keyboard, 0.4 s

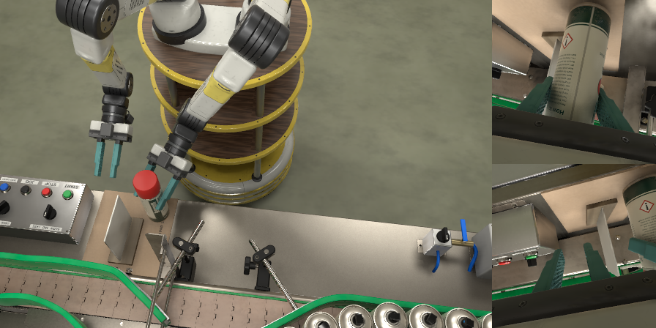R -400 1126 616, -12 43 -90, 99 0 -13, 33. L -266 1123 532, -48 46 -75, 84 0 -54, 65. Camera 1240, 0 87 50, 100 0 0

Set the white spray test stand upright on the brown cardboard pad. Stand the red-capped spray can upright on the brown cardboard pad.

R> d2 s1 L> r2 s1 x10
